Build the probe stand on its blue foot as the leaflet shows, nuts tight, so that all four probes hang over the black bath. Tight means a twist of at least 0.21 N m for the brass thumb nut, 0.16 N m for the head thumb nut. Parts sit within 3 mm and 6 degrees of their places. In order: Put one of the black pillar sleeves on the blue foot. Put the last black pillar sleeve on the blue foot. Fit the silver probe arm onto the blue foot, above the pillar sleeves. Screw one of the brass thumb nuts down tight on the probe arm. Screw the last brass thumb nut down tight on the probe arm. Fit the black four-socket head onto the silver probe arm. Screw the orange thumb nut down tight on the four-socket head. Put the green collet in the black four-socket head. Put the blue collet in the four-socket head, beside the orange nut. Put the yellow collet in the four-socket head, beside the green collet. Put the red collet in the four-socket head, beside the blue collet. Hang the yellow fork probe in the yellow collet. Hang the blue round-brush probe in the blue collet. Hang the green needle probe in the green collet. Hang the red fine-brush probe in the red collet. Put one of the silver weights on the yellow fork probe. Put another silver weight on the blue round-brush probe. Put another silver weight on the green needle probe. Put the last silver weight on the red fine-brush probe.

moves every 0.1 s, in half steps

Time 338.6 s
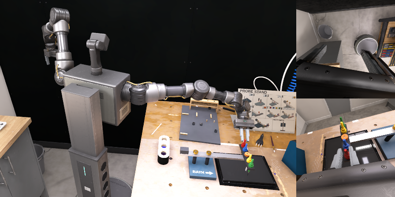C530 R647725521492557418400500510027e580668571 L319682684500600500592500461110e361579640

R482470526506498500500
R465484554510500499500
R448506581516500500500
R440522593518498500500
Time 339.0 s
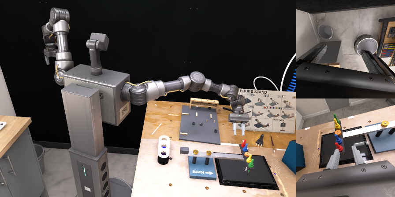C530 R639723533493564423400499508037e575660584 L319682684500600500592500461110e361579640

R437530599520498499500
R436530597518498500500
R436532597520498501500
R436532597521498500500
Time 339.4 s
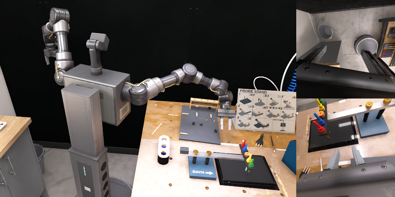C530 R625730554495574433400499506037e565654602 L319682684500600500592500461110e361579640

R434532599520498499500e449480557
R434530599518498500500e449484557
R437530599518498500500e453484546
R437530599521498500500e453478540
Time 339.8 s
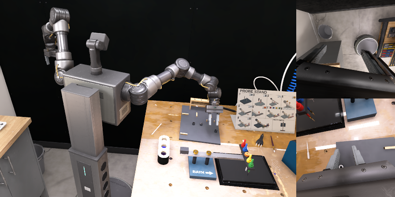C530 R612737575497583444400499504037e554650614 L319682684500600500592500461110e361579640

R437532599521498500500e453478538
R436530597520498499500e453482535
R437530599520498499500e452488536
R437530596520498499500e454490532
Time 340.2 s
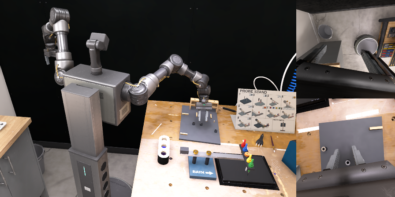C530 R600742593499589455400500503037e543647622 L319682684500600500592500461110e361579640

R441530591518496500500
R447528582518496500500
R466530550
R484530519506500500500
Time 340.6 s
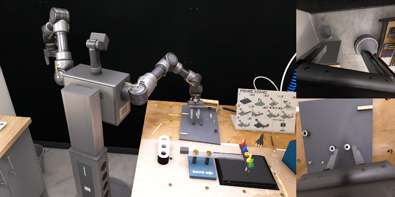C530 R589749610500594465400500501037e536646627 L319682684500600500592500461110e361579640

R496522501
hold
hold
hold
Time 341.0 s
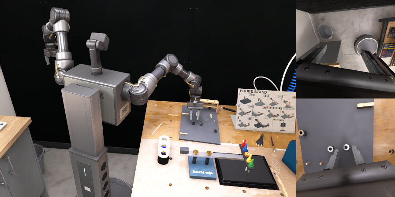C530 R589751609500594466400500501037e536648627 L319682684500600500592500461110e361579640

hold
hold
R500512494
R499524490
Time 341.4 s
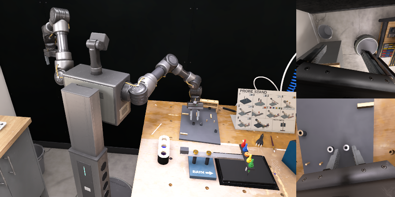C530 R589753609500594466400500501037e536648627 L319682684500600500592500461110e361579640

R500532487
R500532487
R498528489
R498522491
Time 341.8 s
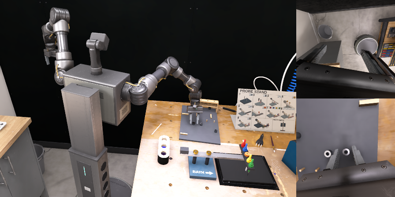C530 R589759606500594466400500501037e537653627 L319682684500600500592500461110e361579640

R499514493
hold
hold
R500500503500500500480
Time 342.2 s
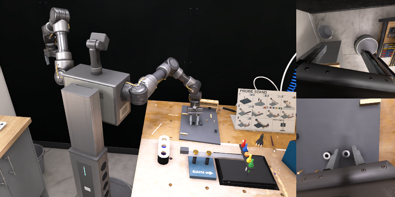C530 R589760606500594466400500501037e538655627 L319682684500600500592500461110e361579640

hold
R500500500
hold
R499496498
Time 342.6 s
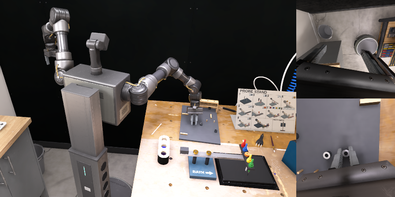C530 R589760606500594466400500501019e538655627 L319682684500600500592500461110e361579640

R500484500
R500470500
R500464500
R499466498
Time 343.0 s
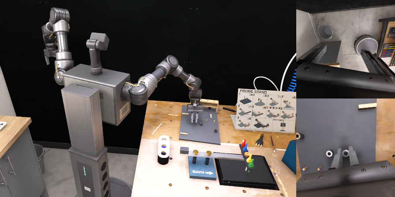C530 R589755606500594466400500501019e537651627 L319682684500600500592500461110e361579640

R500478500
hold
hold
hold
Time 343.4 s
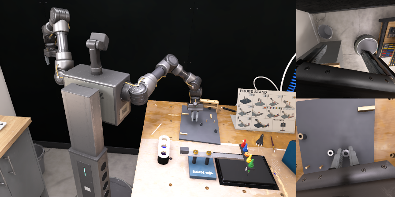C530 R589753606500594466400500501019e536649627 L319682684500600500592500461110e361579640

R507496484
R515488466
R527480442500498500500
R537474423
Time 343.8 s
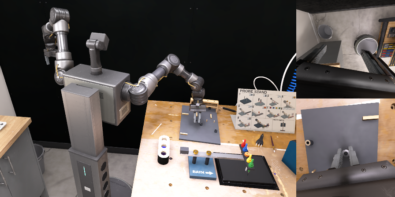C530 R593750597500594466400500500019e539648626 L319682684500600500592500461110e361579640

R544470413500498500500
R545468406
R546466403499498498500
R546466403
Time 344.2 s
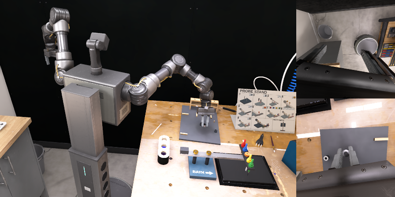C530 R602743578501594466400500499019e548645619 L319682684500600500592500461110e361579640

R545466406500498500500
R547466401500498500500
R546466403
R547466404500498500500
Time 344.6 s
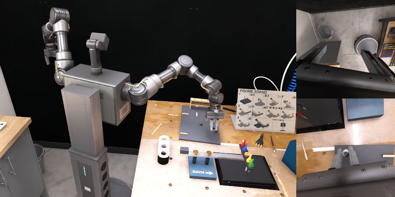C530 R612736557501594466400500497019e558643608 L319682684500600500592500461110e361579640

R545466406
R546466403500498500500
R546466403499498498500
R546468403499498498500
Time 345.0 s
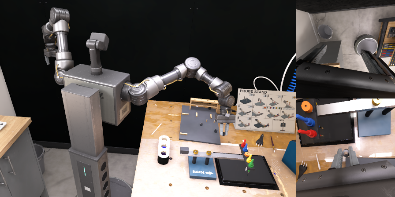C530 R621730540501594466400500496019e568640593 L319682684500600500592500461110e361579640

R545468406500498500500
R545466406500498500500
R546466403
R546466403499498498500
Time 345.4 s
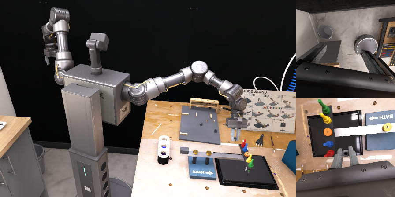C530 R631722517501594466400500495019e576639574 L319682684500600500592500461110e361579640

R546468403
R545468406502496499500
R544468410
R537474421
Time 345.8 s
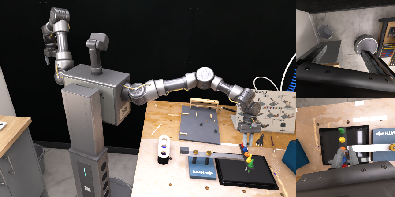C530 R641715498502594467400500493019e579638550 L319682684500600500592500461110e361579640

R524494448
R512512477
R505512496
R501504502
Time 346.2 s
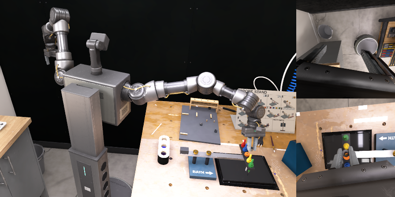C530 R643717493502594467400500493019e580641541 L319682684500600500592500461110e361579640

hold
hold
R501504492499498498500
R502508487
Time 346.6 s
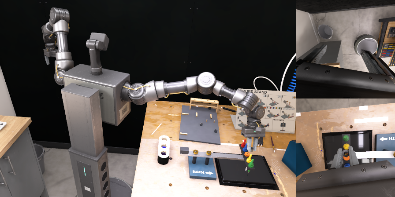C530 R643717491503594466400501492019e580641541 L319682683500600500592500461110e361579640

R503510485
R501510486498500501500
R499512490
R500514497
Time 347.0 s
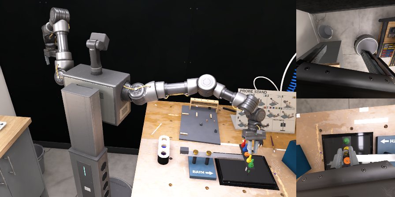C530 R643720489503594465400500492019e580643539 L319682683500600500592500461110e361579640

R500518500
R500522500
R500524500
R500526500
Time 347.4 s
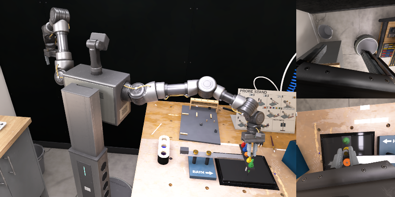C530 R644724489503594465400500492019e581646539 L319682684500600500592500461110e361579640

R502528499
R500526500
R500516500
R500504500
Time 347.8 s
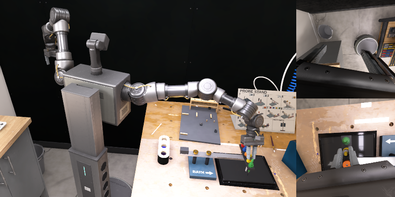C530 R644729489503594465400500492019e582649539 L319682684500600500592500461110e361579640

hold
hold
R500500500500500500513
R500500500
hold
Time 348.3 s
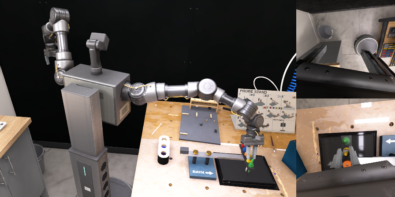C530 R644729489503594465400500492029e582649538 L319682684500600500592500461110e361579640

hold
R500496500
R500482500
R498466504
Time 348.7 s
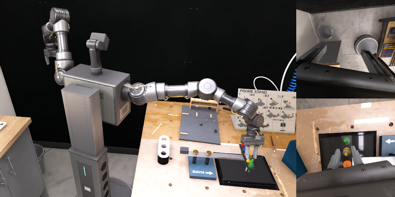C530 R644728489503594465400500492032e581648538 L319682684500600500592500461110e361579640

R494456524503500500500
R491454548506502500500
R484462577508502501500
R480474599510502499500
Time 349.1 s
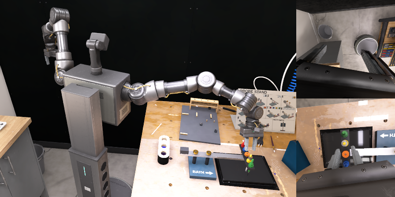C530 R642719498503595469400500493032e580640546 L319682683500600500592500461110e361579640

R477482612511502501500
R477484615511504501505e484470574
R479488610511504501500
R479494610513502502500
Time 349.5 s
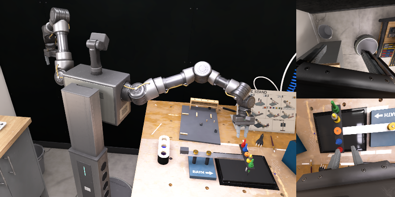C530 R638716519503597475400501495033e577633562 L319682684500600500592500461110e361579640

R479498613514502501500
R477500615513504500500
R477504615511504501500
R478512609513502502500
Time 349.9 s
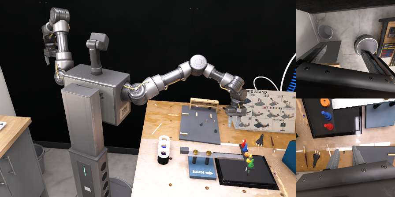C530 R633716545502599485400501497037e572628574 L319682684500600500592500461110e361579640

R479530605513502502500
R481550595511502501500
R485568587508502501500
R484578580508502501500
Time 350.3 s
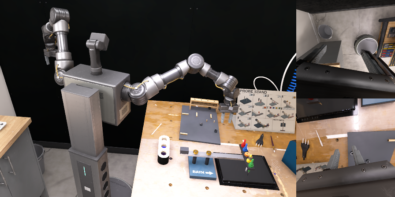C530 R629725566501600492400501499037e570631583 L319682683500600500592500461110e361579640

R486582576508502501500
R486582573508502501500
R488578569508502501500
R488572560508502501500
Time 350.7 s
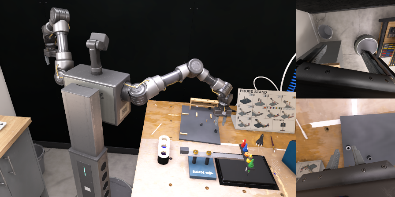C530 R626741580500600497400500500037e570641589 L319682684500600500592500461110e361579640

R491558539
R496542517
R500522503
hold
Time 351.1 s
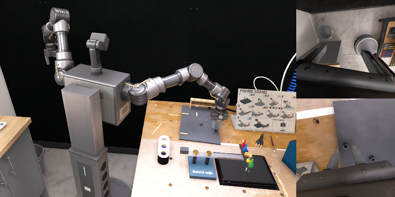C530 R625752587500600500400500501037e571648590 L319682684500600500592500461110e361579640

hold
hold
R500510500
R498522501
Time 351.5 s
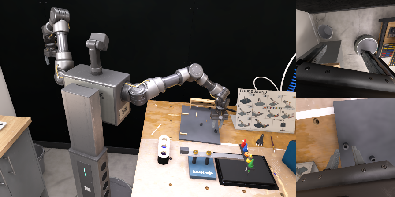C530 R625752587500600500400500501037e571648590 L319682684500600500592500461110e361579640

R499532498
R500532500
R500530500
R498522501
